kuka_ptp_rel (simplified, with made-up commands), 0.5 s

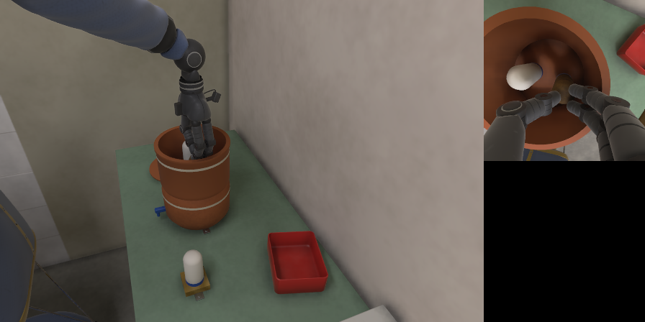R joints 152 10 -134 108 -44 50 -100, 663 12 268, 0 -1 -100, 24 -97 1, 11, tips 0 -18 176, 15 16 178, -15 15 178. Torso joints 378. Base. Camera 478 -759 761, 32 76 -56, 92 -38 1

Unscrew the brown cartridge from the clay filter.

PTP_REL {A1 -0.91, A2 1.24, A3 2.62, A4 -0.88, A5 -4.52, A6 0.45, A7 -16.01}
GRIP(20.6)
SET_thumb({thumb_x 0.0, thumb_y -3.2, thumb_z 0.1})
SET_index({index_x 0.0, index_y 4.5, index_z 0.3})
SET_middle({middle_x 0.0, middle_y 4.7, middle_z -0.9})
